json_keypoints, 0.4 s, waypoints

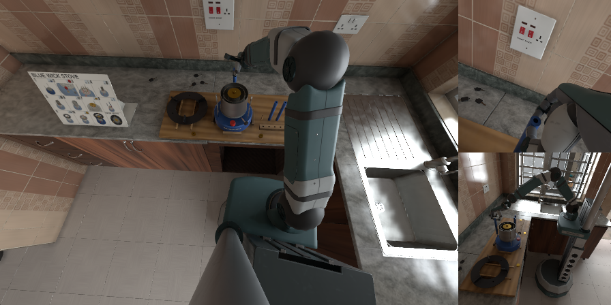R 670 295 275, 5 36 -93, 100 -2 4, 5, tips 18 32 107, 18 59 109, 6 45 64. Base. Head 12 67. Camera -3 185 831, 38 8 -92, 20 -98 0
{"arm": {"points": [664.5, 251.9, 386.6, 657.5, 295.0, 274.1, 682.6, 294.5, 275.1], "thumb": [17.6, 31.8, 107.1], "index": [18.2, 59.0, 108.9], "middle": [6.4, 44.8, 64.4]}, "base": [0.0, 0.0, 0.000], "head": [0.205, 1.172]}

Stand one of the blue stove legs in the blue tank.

{"arm": {"points": [664.5, 251.1, 345.0, 660.3, 294.1, 232.6, 680.3, 293.7, 233.5], "thumb": [18.0, 34.9, 105.0], "index": [19.2, 53.4, 106.3], "middle": [6.4, 44.8, 64.3]}, "base": [0.2, 0.0, -0.001]}
